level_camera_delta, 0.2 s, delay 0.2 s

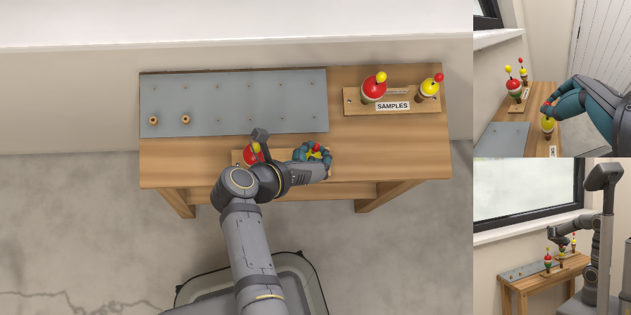R 135 1154 239, 23 73 65, 94 0 -33, 2, tips 16 30 104, 13 50 105, 6 38 54. Camera 1318, -1 98 19, 100 1 0

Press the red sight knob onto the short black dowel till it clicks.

R500509500499500500498t499525488i505477489m500500500
